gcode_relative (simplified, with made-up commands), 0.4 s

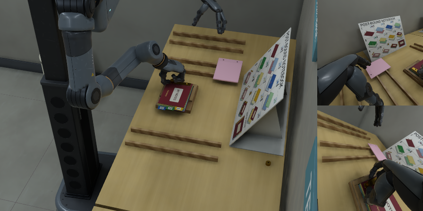R 327 51 44, 0 0 -100, 86 51 0, 13, tips 17 26 108, 26 67 109, 6 44 75, -13 40 66. L 435 298 158, -17 -45 -88, -96 27 5, 96, tips 17 12 122, 29 -105 124, 6 -107 125, -18 -107 121. Base. Camera 552 -1443 1288, -14 73 -67, 98 17 -2

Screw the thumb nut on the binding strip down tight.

T1 G91 G1 X-0.1 Y3.2 Z-0.2 A-0.2 B0.1 C30.2 S15.7
T1 M100 (thumb) 0.0 -2.2 0.0
T1 M100 (index) -0.4 2.0 0.0
